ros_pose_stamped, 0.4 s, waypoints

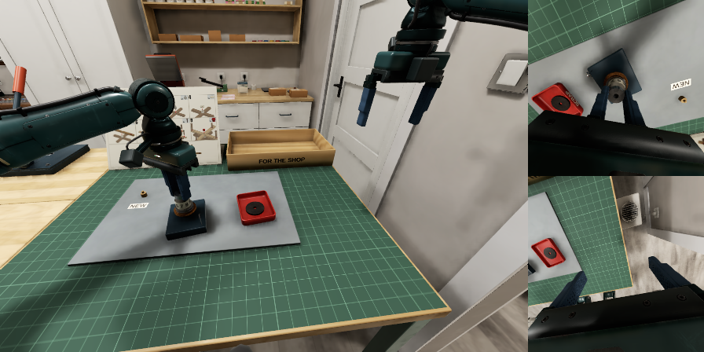R 501 -317 259, 1 0 -100, 0 -100 0, 110. L 496 151 102, 0 0 -100, 52 85 0, 26. Base. Camera 118 -9 381, 83 -8 -54, -10 -99 0
right_pose: {position: {x: 0.5014, y: -0.3166, z: 0.2591}, orientation: {x: -1.000, y: 0.001, z: -0.004, w: 0.001}}
right_gripper: {position: 0.1100}
left_pose: {position: {x: 0.4958, y: 0.1512, z: 0.1021}, orientation: {x: 0.272, y: 0.962, z: -0.001, w: 0.001}}
left_gripper: {position: 0.0258}
base: {forward: 0.0000, left: 0.0000, turn_left: 0.000}

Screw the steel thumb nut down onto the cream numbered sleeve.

right_pose: {position: {x: 0.5011, y: -0.3166, z: 0.2593}, orientation: {x: -1.000, y: 0.000, z: -0.004, w: 0.001}}
left_pose: {position: {x: 0.4958, y: 0.1512, z: 0.1021}, orientation: {x: 0.254, y: 0.967, z: -0.001, w: 0.001}}
left_gripper: {position: 0.0351}
base: {forward: -0.0001, left: 0.0000, turn_left: 0.000}
